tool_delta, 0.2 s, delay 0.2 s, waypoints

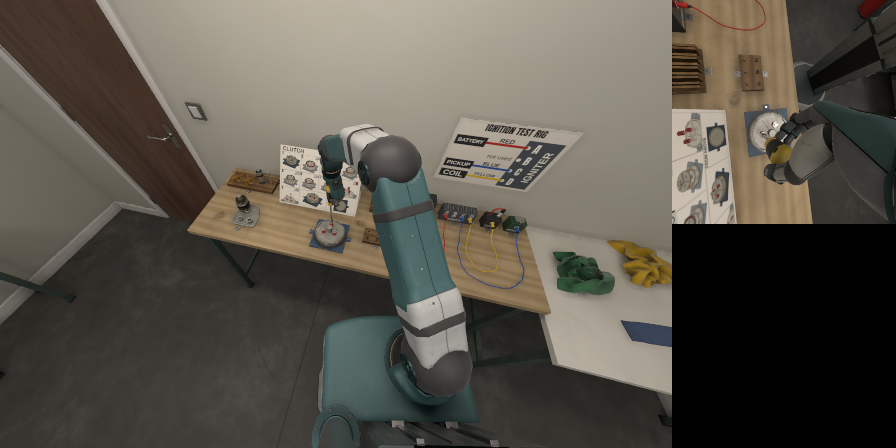R -18 649 625, -28 80 53, 37 60 -71, 41, tips 14 17 124, 24 70 125, 6 74 125. Base. Head 1 54. Camera 925, 0 81 59, 100 0 0

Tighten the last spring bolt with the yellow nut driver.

R500500501500489486526t501490500i500517500m500514500 B500500500 E499500
